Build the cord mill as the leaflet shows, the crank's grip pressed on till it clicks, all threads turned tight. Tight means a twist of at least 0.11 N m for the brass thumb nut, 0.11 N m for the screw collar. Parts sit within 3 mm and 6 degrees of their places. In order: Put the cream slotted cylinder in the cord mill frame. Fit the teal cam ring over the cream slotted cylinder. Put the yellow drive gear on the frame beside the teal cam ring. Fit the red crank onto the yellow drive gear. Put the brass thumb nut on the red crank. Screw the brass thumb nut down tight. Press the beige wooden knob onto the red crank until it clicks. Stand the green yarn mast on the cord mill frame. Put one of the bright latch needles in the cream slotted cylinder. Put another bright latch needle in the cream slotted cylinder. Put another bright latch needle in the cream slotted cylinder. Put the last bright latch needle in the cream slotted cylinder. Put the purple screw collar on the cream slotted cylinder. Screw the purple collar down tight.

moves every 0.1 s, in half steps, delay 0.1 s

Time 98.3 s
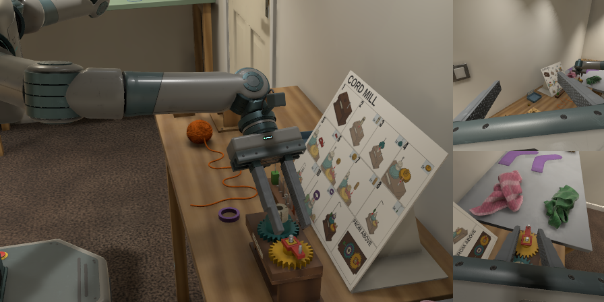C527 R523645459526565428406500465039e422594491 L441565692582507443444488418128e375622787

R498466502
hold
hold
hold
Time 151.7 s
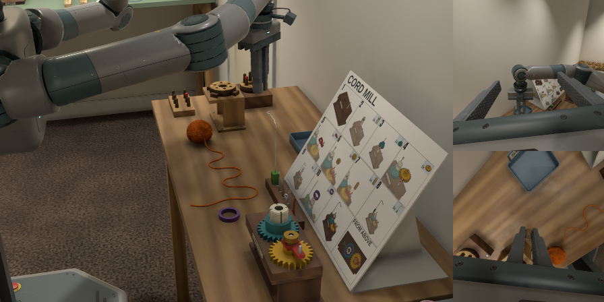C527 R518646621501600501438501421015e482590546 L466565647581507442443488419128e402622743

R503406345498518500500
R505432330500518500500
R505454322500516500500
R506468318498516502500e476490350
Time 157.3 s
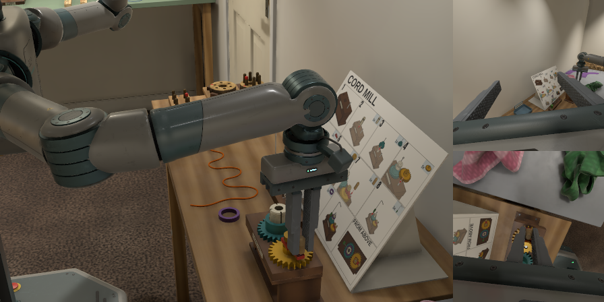C527 R526652452499600500406499466015e442598445 L466565647581507442443488419128e402622743

R498530498
R498534498
R498526500
hold
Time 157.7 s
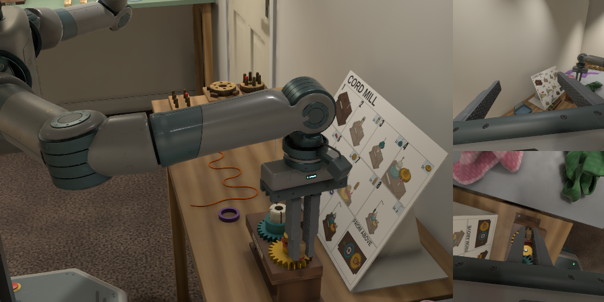C527 R526655452500600500406499466015e442599445 L465565647581507442443488419128e402622743

hold
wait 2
R498504500
R496494503
R497486505
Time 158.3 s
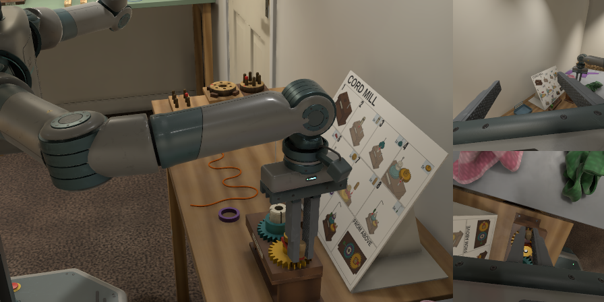C527 R526655452499600499406499466015e442599445 L465565647581507442443488419128e402622743

R495478507
R495476507
hold
hold
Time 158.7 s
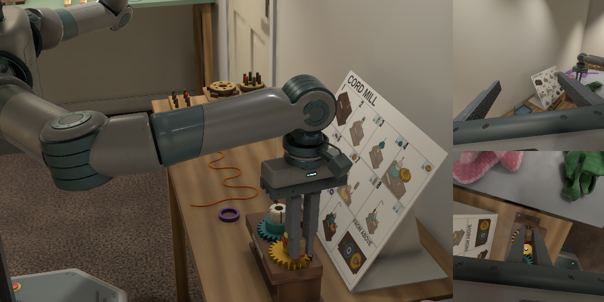C527 R526653453499600499406499466015e442599445 L466565647581507442443488419128e402622743

hold
hold
R498502500500502500500
R498508500
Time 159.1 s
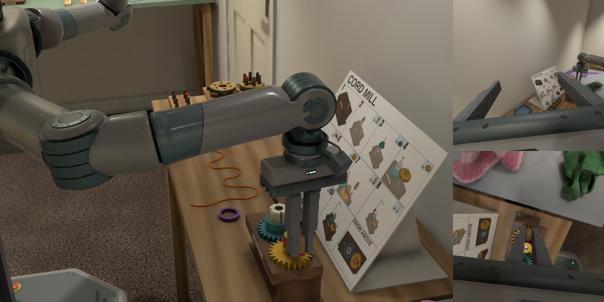C527 R526653453499600499406499466015e442598445 L466565647581507442443488419128e402622743

hold
R498506498
hold
hold
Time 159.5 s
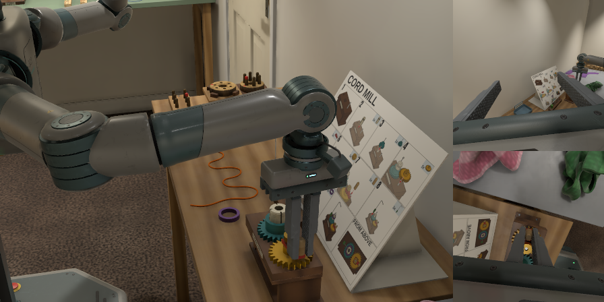C527 R526654453499600500406499466015e442599445 L466565647581507442443488419128e402622743

R498498498500502498500
R498498500500500498513
hold
R498498500500500500500
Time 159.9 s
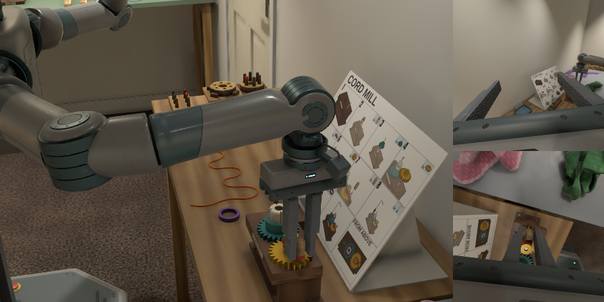C527 R526654453500600500406500467028e442599444 L466565647581507442443488419128e402622743

hold
hold
hold
R498476502500498500508
R497452507498494498500
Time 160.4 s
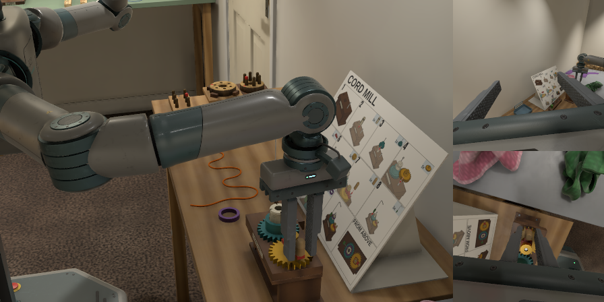C527 R526654453499600500406499467028e442599444 L466565647581507442443488419128e402622743

R499428527495474497500
R499420547493454495500
R499426571490432492500
R500440586488422490500e508474511
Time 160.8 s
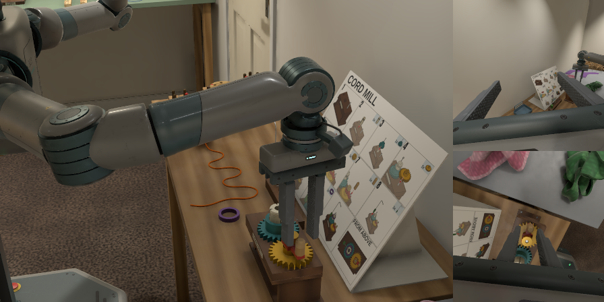C527 R526646456501600498410500457036e443596445 L466565647581507442443488419128e402622743

R500458596490416488500e501478506
R501474602492414487500e503488506
R502484608493414485500e503494504
R502490609495414485500
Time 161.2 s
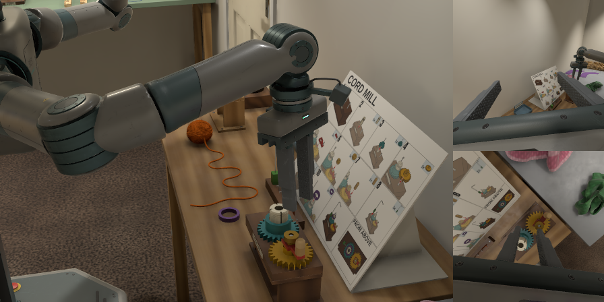C527 R526638470509599494437501422036e442593446 L466565647581507442443488419128e402622743

R501492612497414484500
R501492614497412484500
R499494616499412484500
R499496616501412484500
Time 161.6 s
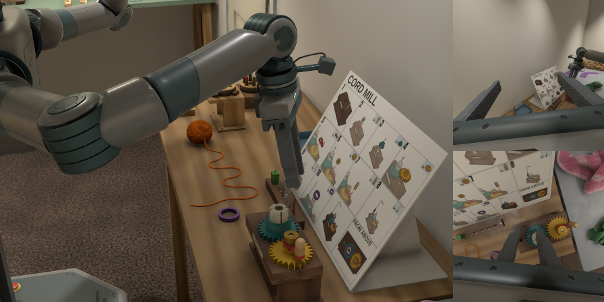C527 R527637487519598498480502402036e443593446 L466565647581507442443488419128e402622743

R497498616503414485500
R497500616505414485500
R496504619507414484500e519506515
R496506619510414486500
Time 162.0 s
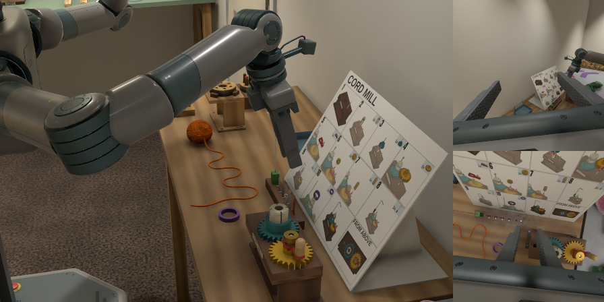C527 R527637506526596509528501404036e445594448 L466565647581507442443488419128e402622743

R494506619510412486500
R493510615512412488500
R492518609512412488500
R491530601514414489500
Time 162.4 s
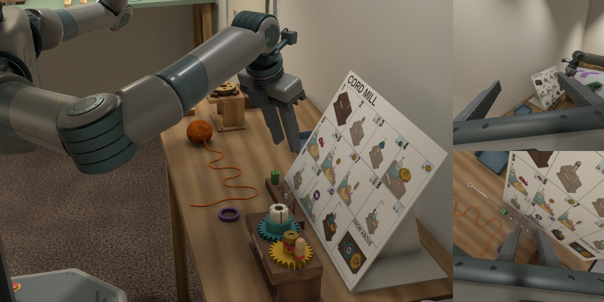C527 R527638524525593526570502428036e449595451 L466565647581507442443488419128e402622743

R489542592515414491500
R487556582515414493500e539540533
R487570572517414495500e544544541
R487580561517416495500
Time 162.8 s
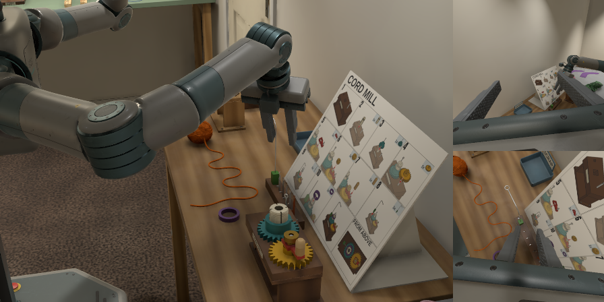C527 R525644540513590542595501468036e455600455 L466565647581507442443488419128e402622743

R489586549516426497500
R489584539512438498500
R490574524508458499500
R492560514
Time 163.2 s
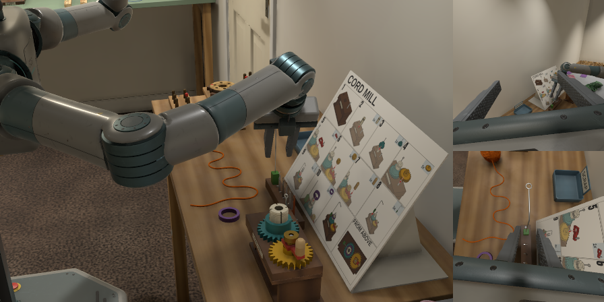C527 R524658548494586551599501510036e461608462 L466565647581507442443488419128e402622743

R495538505502490498500
hold
hold
hold
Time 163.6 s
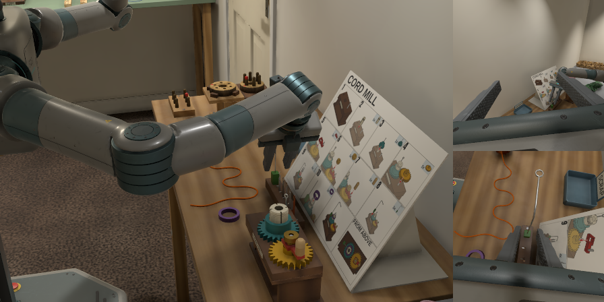C527 R523666550489585552598500521036e462613464 L466565647581507442443488419128e402622743

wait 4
R500498498
hold
hold
hold
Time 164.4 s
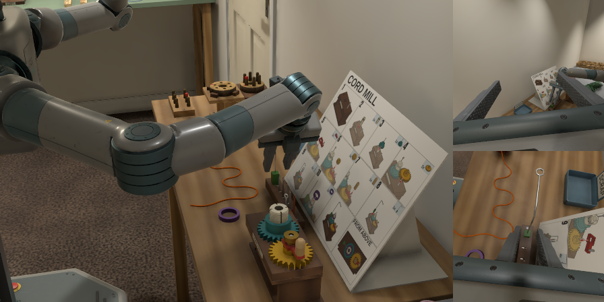C527 R523666550489585552598500521036e462613464 L466565647581507442443488419128e402622743

hold
R494516503500502500500
R493534505502504502500
R493546505502506502500
R496544503
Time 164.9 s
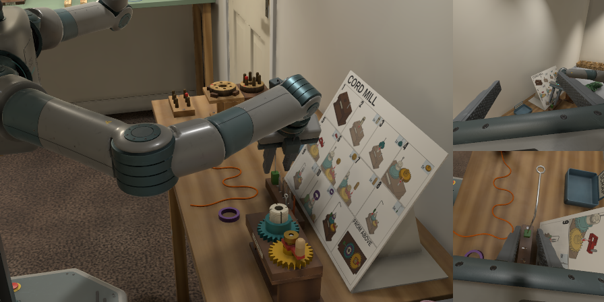C527 R523668550489585552598500520036e462614463 L466565647581507442443488419128e402622743

R496530501500502500500
R498516500
hold
hold
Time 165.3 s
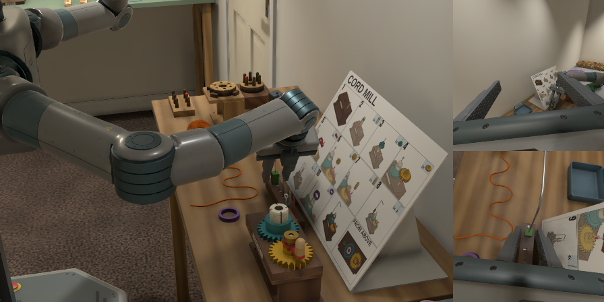C527 R523674551490584553598500518036e462616463 L466565647581507442443488419128e402622743

hold
hold
R498498500500500500473
hold
hold
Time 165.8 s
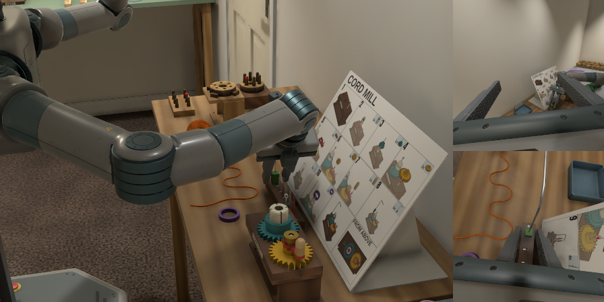C527 R523674551490585552598500518021e462617463 L466565647581507442443488419128e402622743

hold
R498486500
R498468500
R498446498500506500500e497472496 Le502506500
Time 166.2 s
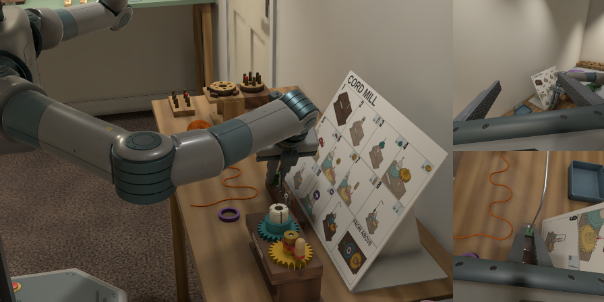C527 R523674551490585552598500518015e462616463 L466565647581507442443488419128e402622743

R499430496500518500500
R503420493500538500500
R506416489500560500500
R507412484500578500500
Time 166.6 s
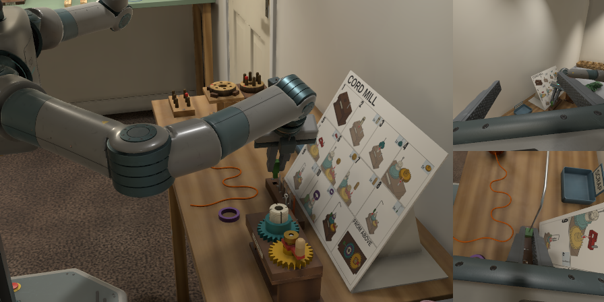C527 R523665550494585553599500510015e460612461 L466565647581507442443488419128e402622743

R508410480502588500500
R508410478502592500500
R508412476502592500500
R507416470502592500500e477452484
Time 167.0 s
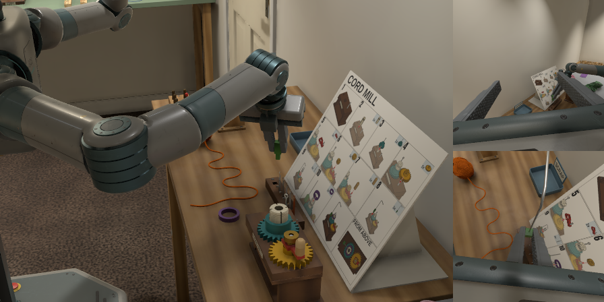C527 R524651547518585550594500466015e453605454 L466565647581507442443488419128e402622743

R505424462500592500500e482452489
R503432451500594500500e487452496
R499442439500594500500
R496454425500594500500
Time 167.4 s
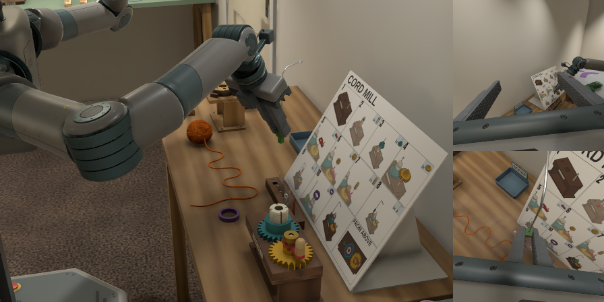C527 R526639542540585535566500425015e449597451 L466565647581507442443488419128e402622743

R492464414500594500500
R489476407500594500500
R487482401500594500500
R485490399500594500500e504478509
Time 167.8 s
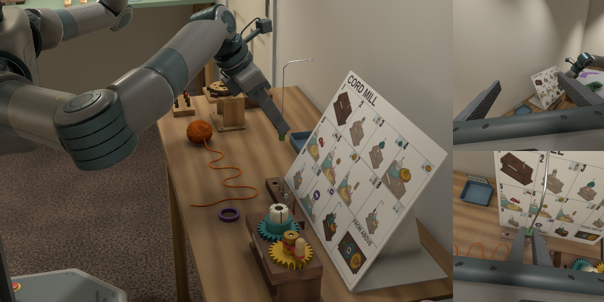C527 R525633529552585511521501402015e448593450 L466565647581507442443488419128e402622743

R483494399500594500500
R482502402498594500500
R478508402498594500500
R479520408498594500500
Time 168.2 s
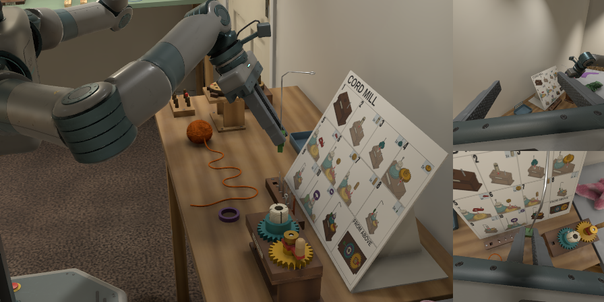C527 R523632513551585485470501405015e448590451 L466565647581507442443488419128e402622743

R476530417500594500500e523492524
R478544429500592500500e524476530
R479554441500592500500e525458538
R479564451498586500500e526456540
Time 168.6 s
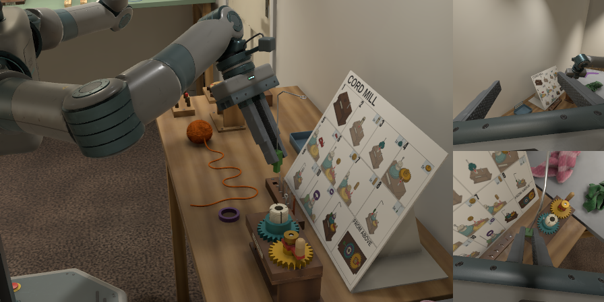C527 R520636500536585462427501432015e450589454 L466565647581507442443488419128e402622743

R480570461500578500500e528466542
R485570472500562500500e527486534
R488564482500542500500
R492548491
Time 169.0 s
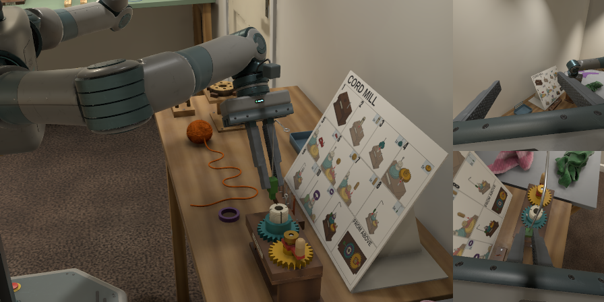C527 R517647493516585450405500470015e454583459 L466565647581507442443488419128e402622743

R495528497
hold
hold
hold
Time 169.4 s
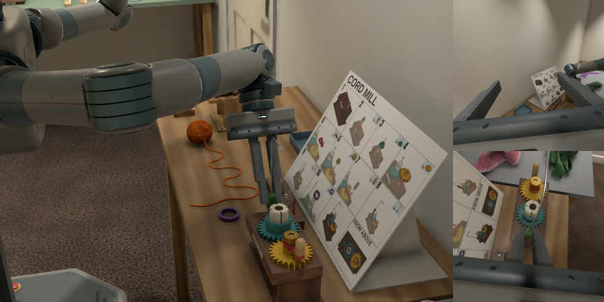C527 R516654492511585448402500479015e456585461 L466565647581507442443488419128e402622743

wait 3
R498500498500502500500
R498504498
R498508498
R498510500
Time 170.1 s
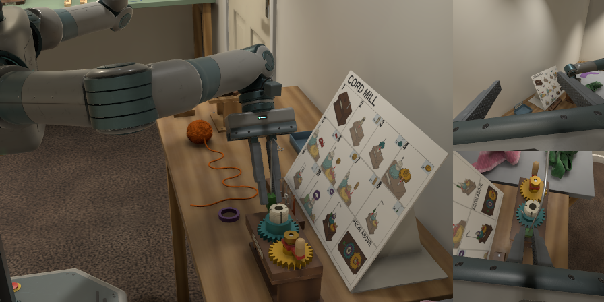C527 R516654492511585448402500480015e456585461 L466565647581507442443488419128e402622743

hold
hold
hold
hold
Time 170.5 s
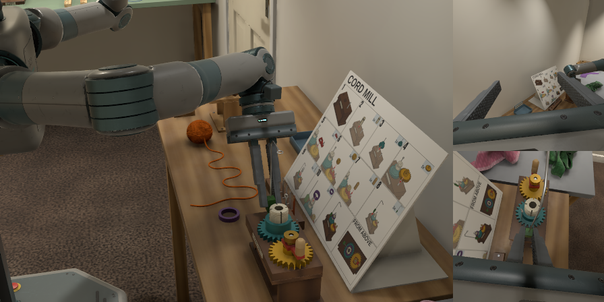C527 R516655492510585448402500480015e456586461 L466565647581507442443488419128e402622743

R498498500
hold
R498504500500500498500
R498516500
R496522501
hold
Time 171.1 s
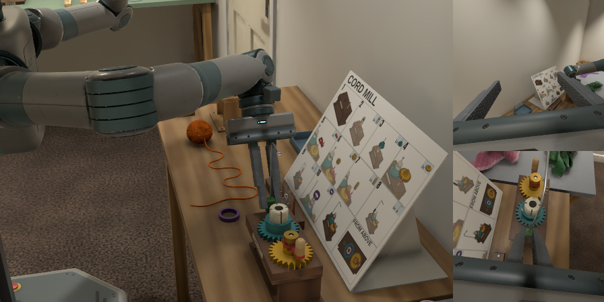C527 R516657492511585448402500480015e456586461 L466565647581507442443488419128e402622743

hold
hold
hold
hold
R498500500500500500519
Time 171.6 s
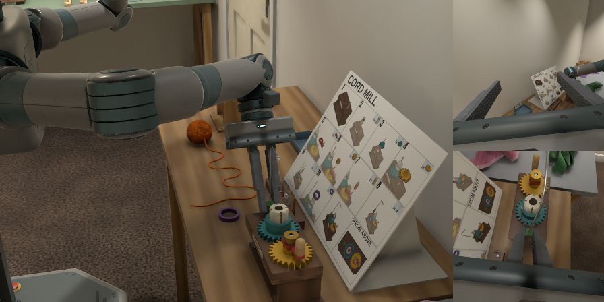C527 R516658492511585448402501480015e457587461 L466565647581507442443488419128e402622743

hold
hold
hold
R497490507
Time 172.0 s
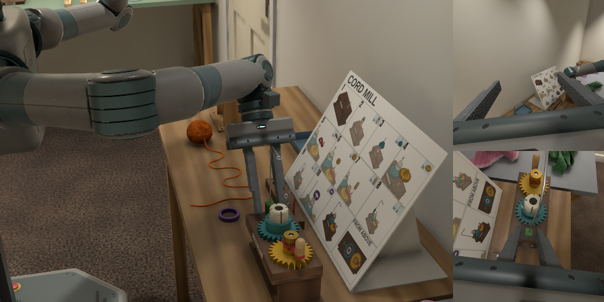C527 R516659492511585448402500480034e457587461 L466565647581507442443488419128e402622743

R494474522
R493458540502496500500
R493446558504488499500
R498454564507472503500
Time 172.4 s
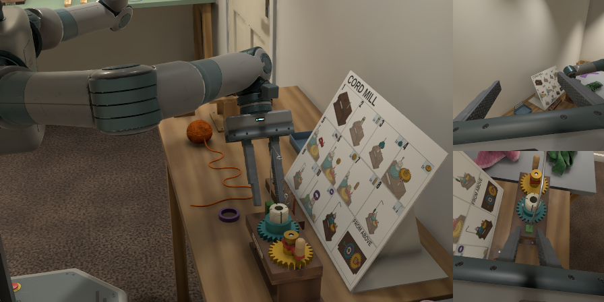C527 R516655496512585448402501479034e457586462 L466565647581507442443488419128e402622743

R509472557511450506500e494484499
R519494547516432509500e480494479
R526506540519422513500e473508466
R526510540519418515500e475516466
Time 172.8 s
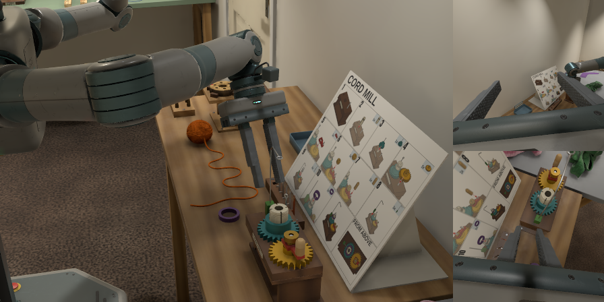C527 R517651505521588458411499454034e457583463 L466565647581507442443488419128e402622743

R526510540517416515500e480520471
R524510542515416515500e483518477
R522510541514416518500
R522508539512416518500
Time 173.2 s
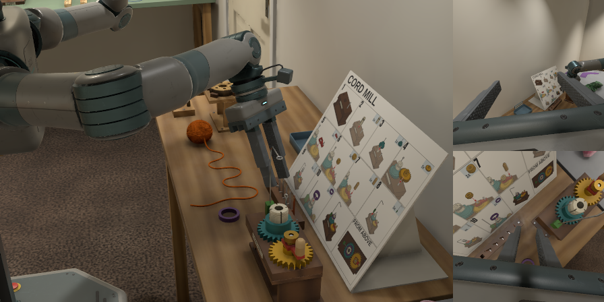C527 R522653511528594478441499419034e453585457 L466565647581507442443488419128e402622743

R520508539510416521500
R519508537508418521500
R517510537506418521500
R515514534506424519500
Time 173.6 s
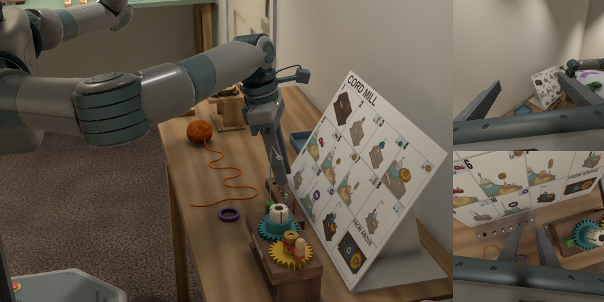C527 R525654517522597495483499401034e453588457 L466565647581507442443488419128e402622743

R511522528503434516500e525510524
R508530519502452512500e522512520
R502536510e514514512
R499534504500488502500e509512506
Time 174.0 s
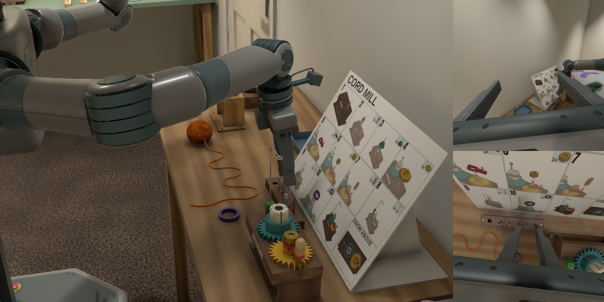C527 R527658521514599503517500402034e456590460 L466565647581507442443488419128e402622743

R498522502
hold
hold
hold
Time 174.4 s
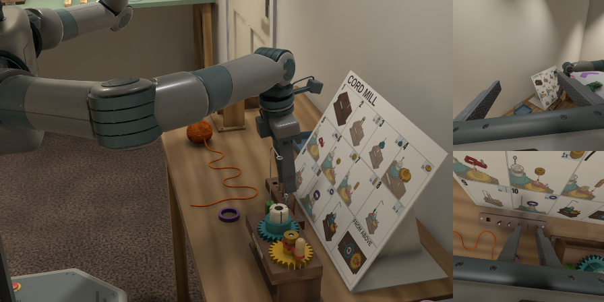C527 R527662522513599503520501402034e457591460 L466565647581507442443488419128e402622743

hold
R498498500500500500481
hold
hold
hold
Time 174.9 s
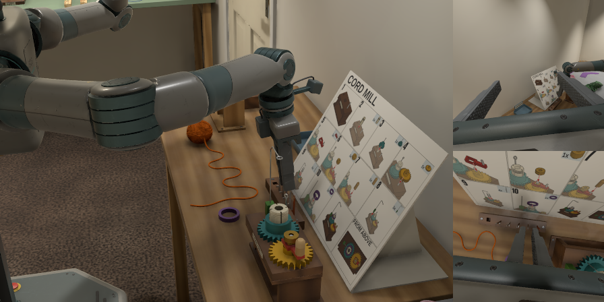C527 R527662522513599503520501402015e457591460 L466565647581507442443488419128e402622743

R498506500
R496518501
R494528501
R494532501
R496526501
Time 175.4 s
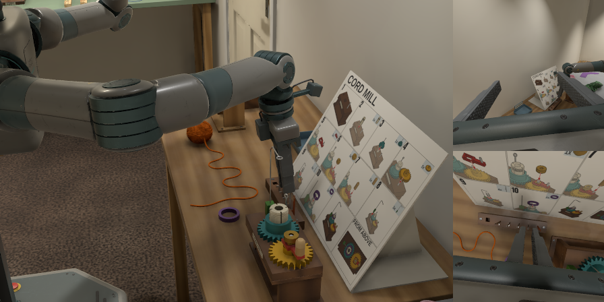C527 R527664522513599503520501402015e457592460 L466565647581507442443488419128e402622743

hold
hold
hold
hold
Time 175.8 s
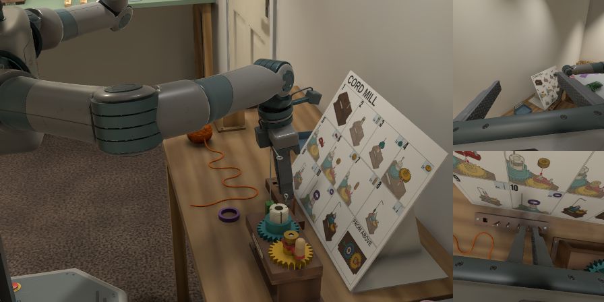C527 R527668522513599503520500402015e458594460 L466565647581507442443488419128e402622743

R498498500500500498485
hold
hold
R498498500500500500500
R498488500
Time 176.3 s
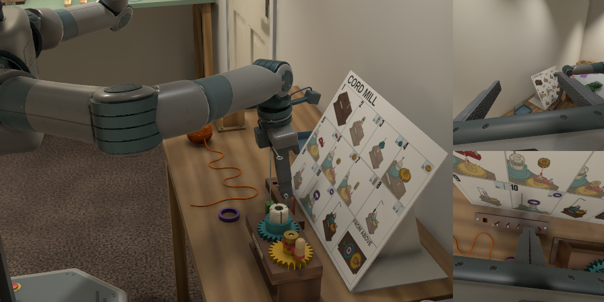C527 R527668522514599503520500402000e457594460 L466565647581507442443488419128e402622743

R498468500
R502444498500496500500
R505420493500486500500
R515396483500470500500
